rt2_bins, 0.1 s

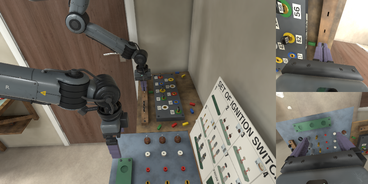R 90 -236 185, 0 0 -100, 0 100 0, 94. L 169 278 27, 0 0 -100, -100 1 0, 7. Base. Camera 211 -603 652, -8 80 -59, 99 2 -10

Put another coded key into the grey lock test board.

0 128 128 128 128 128 128 0 128 128 128 128 128 128 255 128 128 128
